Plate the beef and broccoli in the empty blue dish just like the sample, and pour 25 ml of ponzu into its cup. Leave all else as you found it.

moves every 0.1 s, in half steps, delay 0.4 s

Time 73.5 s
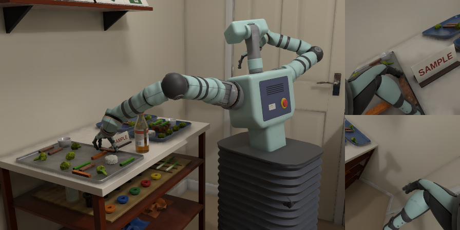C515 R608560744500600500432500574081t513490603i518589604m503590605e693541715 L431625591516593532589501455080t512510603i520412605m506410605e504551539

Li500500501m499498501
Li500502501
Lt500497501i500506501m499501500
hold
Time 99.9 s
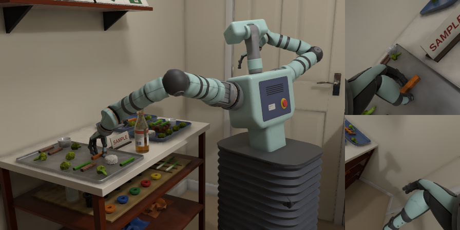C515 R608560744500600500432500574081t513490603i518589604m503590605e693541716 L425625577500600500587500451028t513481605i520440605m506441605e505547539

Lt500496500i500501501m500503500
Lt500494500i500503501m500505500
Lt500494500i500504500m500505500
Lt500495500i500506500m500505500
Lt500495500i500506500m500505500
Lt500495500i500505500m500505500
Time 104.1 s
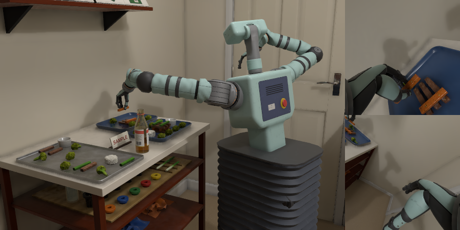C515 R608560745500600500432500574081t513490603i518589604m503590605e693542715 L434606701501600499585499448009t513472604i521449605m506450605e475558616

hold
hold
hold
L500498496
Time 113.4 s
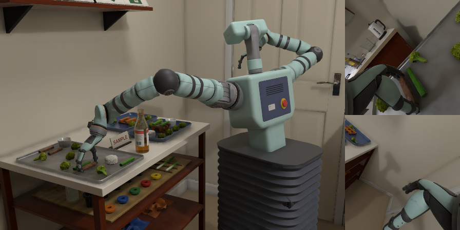C515 R608560744500600500432500574081t513490603i518589604m503590605e693542716 L421625547500600500548500588070t513502604i520419605m505420605e497548546

Lm500505500
L503494499
L503472499
L503448504
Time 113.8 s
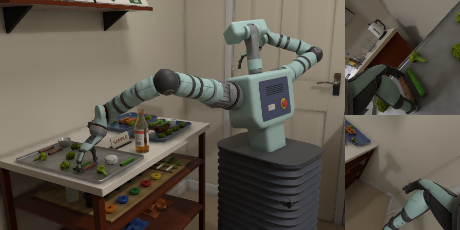C515 R608560744500600500432500574081t513490603i518589604m503590605e693542716 L421625547500600500548500588069t513499605i520418606m505417605e497548546

L505426528500504500500
L510414556500510500500e517498486
L514430586500520500500e506502494
L515454609500530500500e493502505
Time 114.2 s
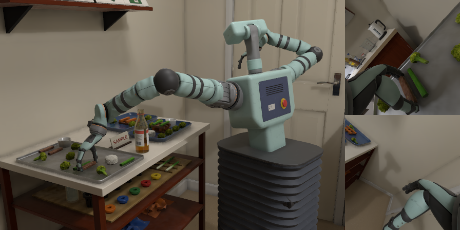C515 R608560744500600500432500574081t513490603i518589604m503590605e693542716 L421623547500600500548500588069t513500604i520418606m505418605e497547546

L516472623500536500500
L517486626500540500500
L518494624500542500500
L518496624503542499500
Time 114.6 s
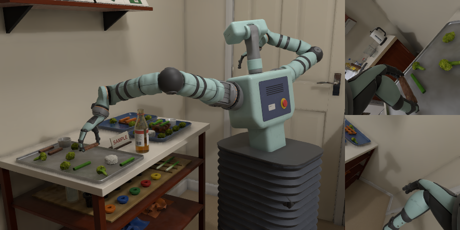C515 R608560744500600500432500574081t513490603i518589604m503590605e693541716 L423607559500600500555500583069t513500604i520418606m505418605e501546543

L519496625503542499500
L519496625500542500500
L518498624500540500500
L518498624503540499500
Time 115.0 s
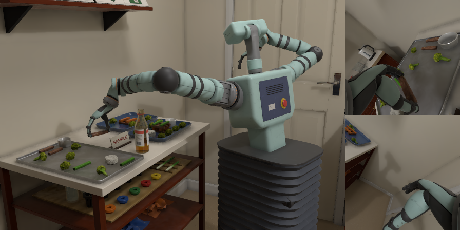C515 R608560744500600500432500574081t513490603i518589604m503590605e693541716 L426604586499600499577501563069t513500604i520418606m505418605e496547547

L519496623503542499500
L519496623502542501500e465502567
L516496623502542501500
L516496623502542501500
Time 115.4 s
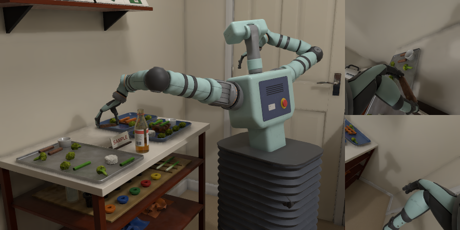C515 R608560744500600500432500574081t513490603i518589604m503590605e693541715 L430604615500600499593501536069t513500604i520418606m505418605e487547558

L519496623502540501500
L519496623501540498500
L516496623501542498500
L516498623502542501500
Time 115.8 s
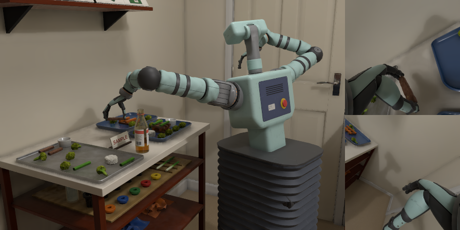C515 R608560744500600500432500574081t513490603i518589604m503590605e693542715 L434604643500600500600500504069t513500604i520418606m505418605e479548572

L517498622503538502500
L515498621503534502500e500516598
L514500611502524501500
L512502594502514501500
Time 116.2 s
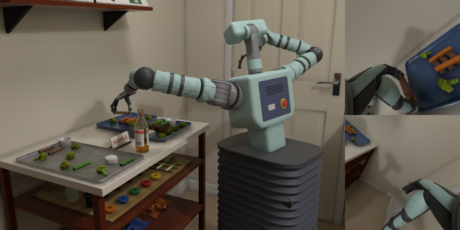C515 R608560744500600500432500574081t513490603i518589604m503590605e693542715 L438603671501600499596499473069t513500604i520418606m505418605e474551591

L509514562502508501500
L504522530
L500516509
hold
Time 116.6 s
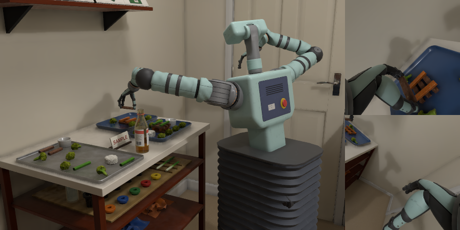C515 R608560744500600500432500574081t513490603i518589604m503590605e693541715 L441604697500600500586499450069t513500604i520418606m505418605e474554612

hold
hold
hold
hold
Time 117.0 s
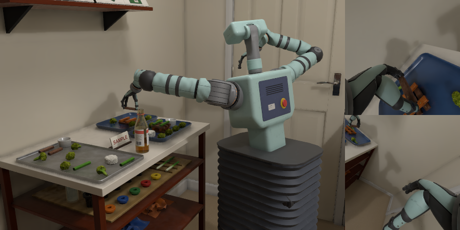C515 R608560745500600500432500574081t513490603i518589604m503590605e693542715 L443608707500600500585500447069t513500604i520418606m505418605e476558620

L498496495
hold
hold
hold
hold
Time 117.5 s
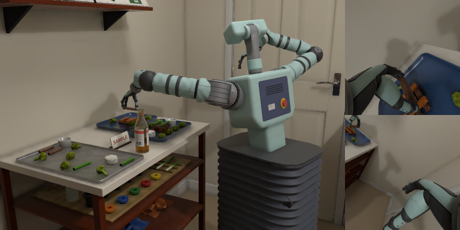C515 R608560744500600500432500574081t513490603i518589604m503590605e693541715 L442608707500600500585500447069t513500604i520418606m505418605e476558620

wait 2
L502506497
L502516497
L499524497
L501532498
L501530498
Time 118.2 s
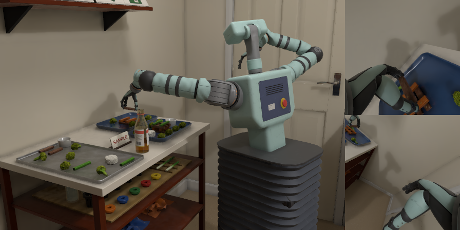C515 R608560744500600500432500574081t513490603i518589604m503590605e693542715 L442608707500600500585500447069t513500604i520418606m505418605e476558620

L501524498
L502518497
L502510497t500495500m500502500
L501502498t500498500i500501500m500501500
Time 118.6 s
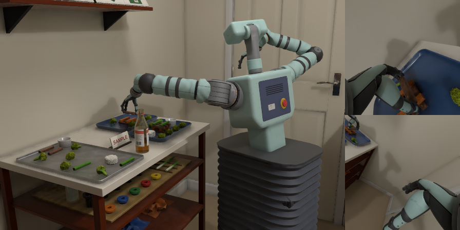C515 R608560744500600500432500574081t513490603i518589604m503590605e693542715 L442614707500600500585500447069t513500604i520418606m505418605e476560620

Lt500501500i500499500m500499500
Lt500501500i500498500m500499500
Lt500502500i500498500m500498500
Lt500502500i500498500m500497500
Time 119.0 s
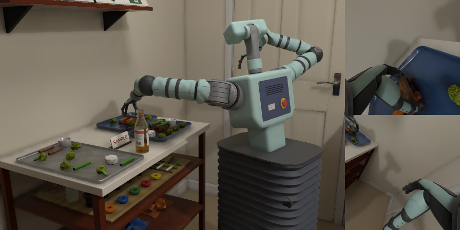C515 R608560744500600500432500574081t513490603i518589604m503590605e693542715 L442618707500600500585500447069t513500604i520418606m505418605e475563620

Lt500506500i500496499m500496500
Li500498500m500498500
Lt500503500i499500500
Li500501500
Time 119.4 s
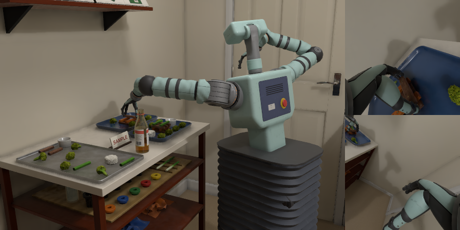C515 R608560744500600500432500574081t513490603i518589604m503590605e693541715 L442618707500600500585500447074t513503604i520416605m505416605e475563621

hold
hold
L500474496
L501448489
L501438457500496500500
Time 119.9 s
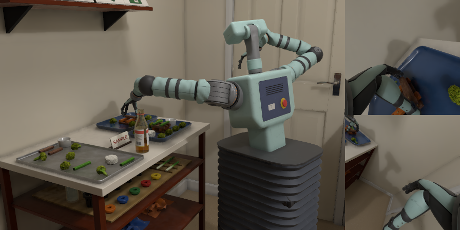C515 R608560744500600500432500574081t513490603i518589604m503590605e693541715 L442618707500600500585500447080t513508604i520414605m506414605e475563621

L499440419500490500500e491458431
L496458392500484500500e492460411
L496482376500478500500t500496500i500504500m500503500
L497496370499472497500t500494500i500506500m500505500
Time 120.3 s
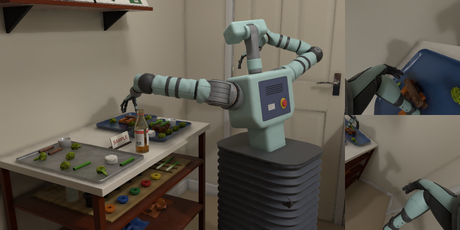C515 R608560745500600500432500574081t513490603i518589604m503590605e693542715 L442611705500600500585500447080t513508604i520414605m506414605e475560619

L497498370499470497500t500495500m500505500
L496498372498470499500t500496501i500502501
L498498373498470499500t500499500m500502500
L499498371498470499500
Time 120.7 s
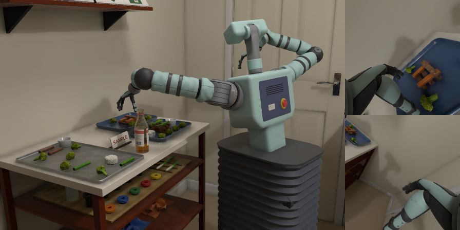C515 R608560744500600500432500574081t513490603i518589604m503590605e693542715 L441604681499600501591501459077t513505604i520417605m506415605e474552600

L497498370498468499500
L496500372498468499500i500500499
L494500371498470499500
L494498371498470499500
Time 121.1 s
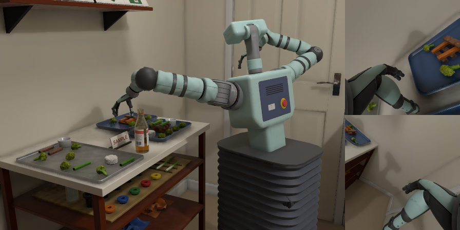C515 R608560744500600500432500574081t513490603i518589604m503590605e693542715 L441605653499600501598501481069t513501605i520419606m505419605e477549577

L496498372498470499500
L494498371498470499500
L493498373498470499500e559498444
L495498374500470500500
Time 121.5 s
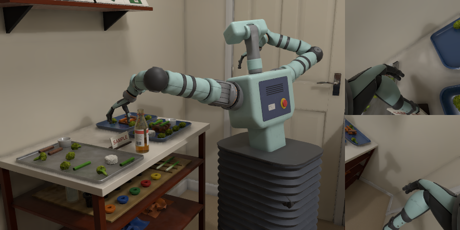C515 R608560744500600500432500574081t513490603i518589604m503590605e693541715 L439605625499600501600500504069t513501604i520420605m505420605e487547558

L498498373500470500500
L507498373498470499500
L515498378498474499500
L521498388498480499500e563502469
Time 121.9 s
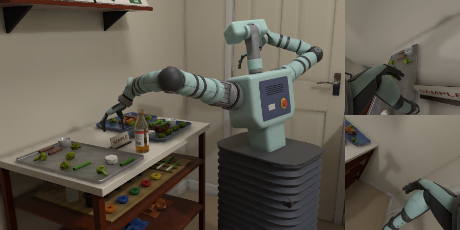C515 R608560744500600500432500574081t513490603i518589604m503590605e693541715 L438605597500600501596500527069t513501604i520420605m505420605e501546543

L521500404497486501500e557508472
L516510434
L511516460500498500500
L505512482
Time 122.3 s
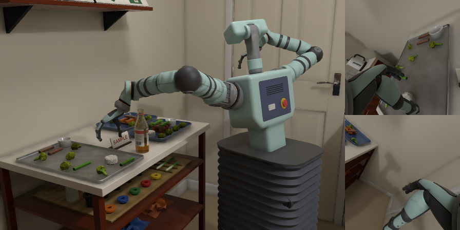C515 R608560744500600500432500574081t513490603i518589604m503590605e693541716 L439605569500600501589499546069t513501604i520420605m505420605e515544534

L503502495
hold
hold
hold
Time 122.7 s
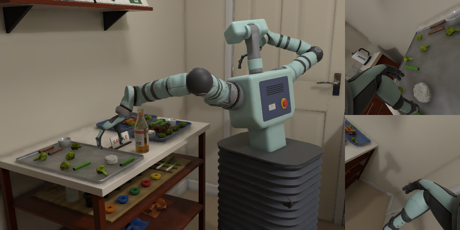C515 R608560744500600500432500574081t513490603i518589604m503590605e693541716 L442608556500600501587500550069t513501604i520420605m505420605e524546530

hold
hold
L503496502
hold
hold
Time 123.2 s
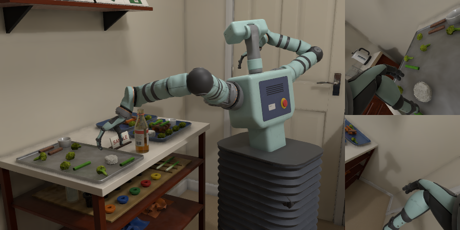C515 R608560744500600500432500574081t513490603i518589604m503590605e693541716 L442608556500600501587500550069t513501604i520420605m505420605e525546530

hold
hold
L501498498
hold
hold
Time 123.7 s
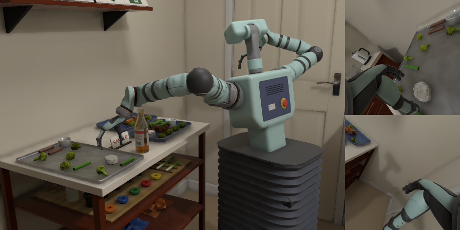C515 R608560744500600500432500574081t513490603i518589604m503590605e693541716 L442608556500600501587500550069t513501604i520420605m505420605e525546530

hold
L499514506
L496532511
L493548512
L495558509e469510510
L500548504e476510507
L502530501e484506505
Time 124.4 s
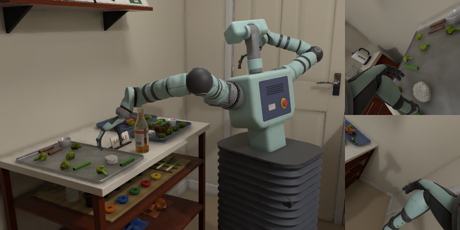C515 R608560744500600500432500574081t513490603i518589604m503590605e693541716 L442610557500600501586500550069t513501604i520420605m505420605e524546530

L503512499
L503502499
hold
Lt500497500i500504500m500503500
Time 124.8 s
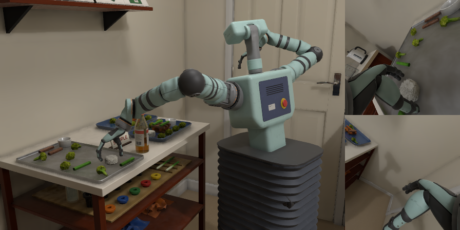C515 R608560744500600500432500574081t513490603i518589604m503590605e693541716 L441622559500600500587500550069t513501604i520420605m505420605e518547532

Lt500491500i500510500m500509500
Lt500488500i500514500m500512500
Lt500488500i500513500m500512500
Lt500490500i500506500m500507500
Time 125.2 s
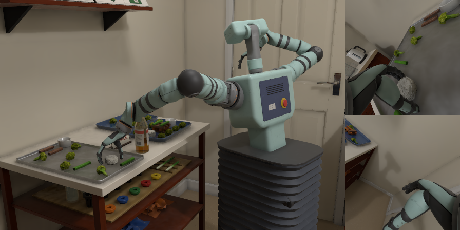C515 R608560744500600500432500574081t513490603i518589604m503590605e693541716 L441624559500600501587500550069t513501604i520420605m505420605e517547532

Lt500501500i499500500m500502500
Lt500497500i499501500
Lt500496500i500502500
Lt500495500i500503500
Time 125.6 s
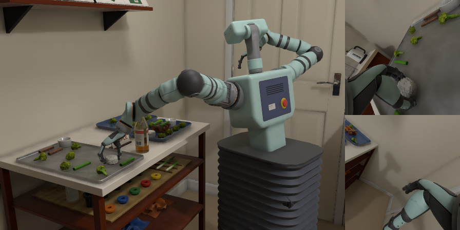C515 R608560744500600500432500574081t513490603i518589604m503590605e693541716 L441624559500600501587500550045t513491605i520433605m505432605e517547532

Lt500495500i500503500m500502500
hold
Li500503500m500503500
hold
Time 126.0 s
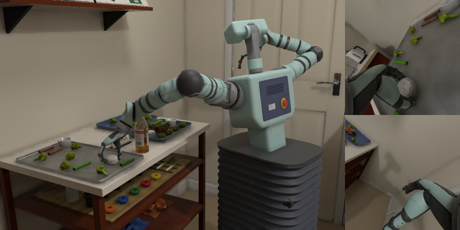C515 R608560744500600500432500574081t513490603i518589604m503590605e693541716 L441624559500600501587500550045t513490605i520433605m505432605e517547532

L503492499
L503470499
L500446504t501494499m500502499
L496426532
L493418565500502500500e480498512
L489438594500506500500e455500523
L486462616500506500500t500496500i499503500m500503500e430498539
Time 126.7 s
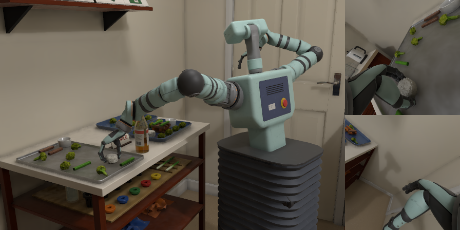C515 R608560744500600500432500574081t513490603i518589604m503590605e693541716 L441621559500600501587500550043t513490605i520434605m505434606e518547532

L483480625500506500500e416500552
L484490626500508500500e415504562
L484494626500508500500
L484496626500508500500
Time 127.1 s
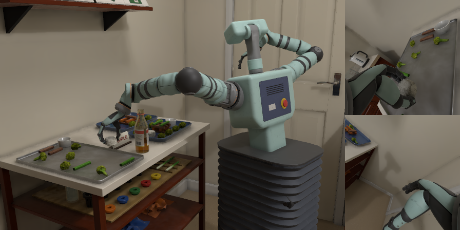C515 R608560744500600500432500574081t513490603i518589604m503590605e693541716 L439606572500600501588500548041t513488604i520435605m505433605e514546534

L484496626502508501500
L486496627502506501500
L484496626502506501500
L484496626502508501500t499495499i500503499m500504499e453508604
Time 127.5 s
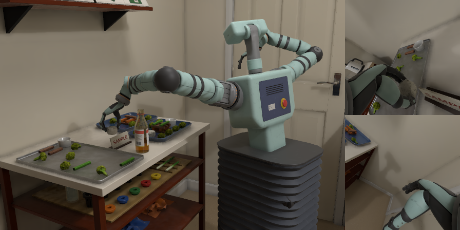C515 R608560744500600500432500574081t513490603i518589604m503590605e693541716 L435604601500600500590500544040t513488605i520436606m505434605e495546548

L485496625501508503500
L485496625501508503500
L484498626502508501500
L484500624502508501500
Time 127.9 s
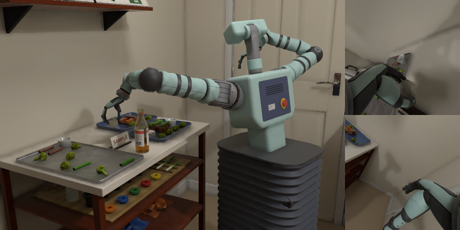C515 R608560744500600500432500574081t513490603i518589604m503590605e693541715 L431604630501600500592499539040t513488605i520436606m505434605e480549569

L484512610501506503500
L489526590
L492534555
L495534520
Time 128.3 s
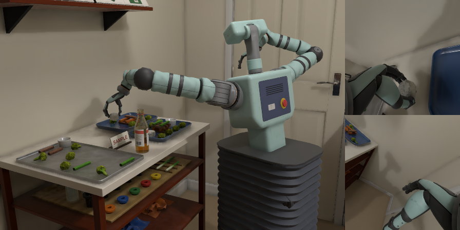C515 R608560744500600500432500574081t513490603i518589604m503590605e693541715 L428604659501600500594499534039t512488604i520437605m505435605e474552595

L497520501502502501500
hold
hold
hold
